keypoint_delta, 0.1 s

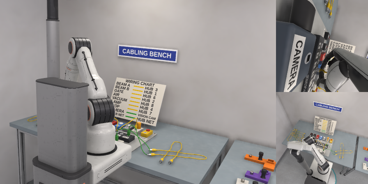R -182 613 1658, 87 49 -3, 0 6 100, 0, tips 25 52 154, 28 81 157, 9 64 89, -14 61 79, -32 59 72. Base. Camera 671, 1 22 97, 100 -6 0

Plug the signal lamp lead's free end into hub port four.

R502508499500499498500499498t504521489i502478486m500500500r500500500l501500500 B500500500
